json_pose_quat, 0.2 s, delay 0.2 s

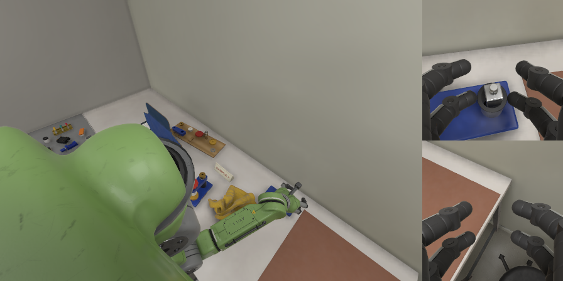R 493 -423 1121, 58 39 -71, 56 -83 0, 40, tips 18 -28 146, 18 28 147, -18 28 147, -18 -28 147. L 574 97 950, 78 -8 -62, -10 -99 0, 45, tips 18 31 147, 18 -30 147, -18 -25 145, -18 25 145. Base. Head 51 45. Camera 84 62 1638, 44 55 -71, 78 -63 0
{"right": {"position": [0.493, -0.423, 1.121], "rotation": [0.111, -0.884, -0.274, -0.362], "gripper": 0.040, "thumb": [0.018, -0.028, 0.146], "index": [0.018, 0.028, 0.147], "middle": [-0.018, 0.028, 0.147], "ring": [-0.018, -0.028, 0.147]}, "left": {"position": [0.574, 0.097, 0.950], "rotation": [0.022, 0.899, -0.047, 0.434], "gripper": 0.045, "thumb": [0.018, 0.031, 0.147], "index": [0.018, -0.030, 0.147], "middle": [-0.018, -0.025, 0.145], "ring": [-0.018, 0.025, 0.145]}, "base": [0.000, 0.000, 0.000], "head": [0.887, 0.789]}

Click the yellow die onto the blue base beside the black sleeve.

{"right": {"position": [0.492, -0.423, 1.121], "thumb": [0.018, -0.028, 0.147], "index": [0.018, 0.028, 0.146], "middle": [-0.018, 0.028, 0.146], "ring": [-0.018, -0.028, 0.146]}, "left": {"position": [0.573, 0.116, 1.008], "rotation": [0.013, 0.900, -0.028, 0.434], "gripper": 0.059, "thumb": [0.018, 0.038, 0.147], "index": [0.018, -0.039, 0.147], "middle": [-0.018, -0.038, 0.147], "ring": [-0.018, 0.039, 0.147]}}
